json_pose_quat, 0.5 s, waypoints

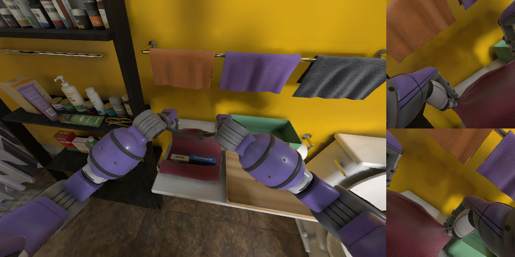R 576 -34 128, 30 0 -95, 95 0 30, 1, tips 14 35 126, 24 49 125, 7 51 125, -10 44 55. L 576 163 128, 30 0 -95, -95 0 -30, 0, tips 15 -34 126, 25 -49 125, 6 -50 125, -10 -43 56. Base. Head 9 45. Camera 174 13 533, 70 11 -70, 16 -99 0
{"right": {"position": [0.576, -0.034, 0.128], "rotation": [0.107, 0.699, 0.699, 0.107], "gripper": 0.001, "thumb": [0.014, 0.035, 0.126], "index": [0.024, 0.049, 0.125], "middle": [0.007, 0.051, 0.125], "ring": [-0.010, 0.044, 0.055]}, "left": {"position": [0.576, 0.163, 0.128], "rotation": [0.107, -0.701, 0.697, -0.106], "gripper": 0.000, "thumb": [0.015, -0.034, 0.126], "index": [0.025, -0.049, 0.125], "middle": [0.006, -0.050, 0.125], "ring": [-0.010, -0.043, 0.056]}, "base": [0.000, 0.000, 0.000], "head": [0.161, 0.779]}

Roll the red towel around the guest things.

{"right": {"position": [0.638, -0.035, 0.084], "rotation": [0.083, 0.703, 0.701, 0.085], "gripper": 0.000, "thumb": [0.017, 0.059, 0.117], "index": [0.021, 0.039, 0.121], "middle": [0.006, 0.043, 0.121]}, "left": {"position": [0.638, 0.162, 0.084], "rotation": [0.085, -0.704, 0.700, -0.083], "thumb": [0.017, -0.057, 0.118], "index": [0.021, -0.040, 0.122], "middle": [0.005, -0.041, 0.121]}, "head": [0.163, 0.779]}
